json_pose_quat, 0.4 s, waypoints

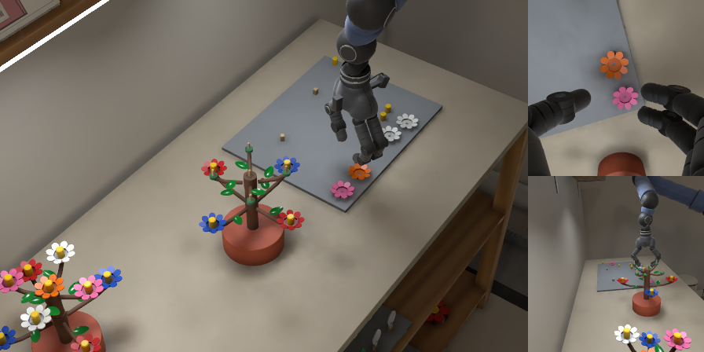R 656 -169 106, -2 3 -100, -79 61 4, 55, tips 0 -41 168, 15 37 164, -15 37 164. Base. Camera 306 1153 1390, 27 -65 -71, -93 -36 -3
{"arm": {"position": [0.656, -0.169, 0.106], "rotation": [0.005, 0.440, -0.898, -0.017], "gripper": 0.055, "thumb": [0.000, -0.041, 0.168], "index": [0.015, 0.037, 0.164], "middle": [-0.015, 0.037, 0.164]}, "base": [0.000, 0.000, 0.000]}

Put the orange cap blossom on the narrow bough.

{"arm": {"position": [0.644, -0.189, 0.053], "rotation": [0.008, 0.433, -0.901, -0.015], "gripper": 0.052, "thumb": [0.000, -0.039, 0.167], "index": [0.015, 0.035, 0.164], "middle": [-0.015, 0.035, 0.164]}}
